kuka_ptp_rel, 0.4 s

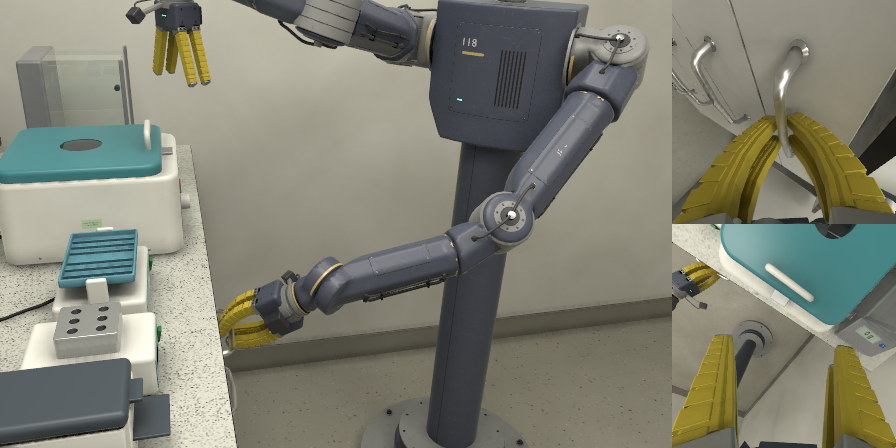R joints 101 -8 78 100 31 127 60, 479 -545 448, 0 0 -100, -34 -94 0, 110. L joints 50 -11 -65 41 -108 35 -135, 678 -301 30, 27 -80 -54, 39 -43 82, 7. Camera 1481 340 729, -81 -41 -42, -47 88 4

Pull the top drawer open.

R: PTP_REL {A1 0.06, A2 -0.08, A3 -0.02, A4 0.15, A5 -0.04, A6 -0.04, A7 -0.07}
L: PTP_REL {A1 -1.28, A2 4.32, A3 -2.29, A4 8.52, A5 -5.15, A6 -0.31, A7 8.33}
L: GRIP(0.1)
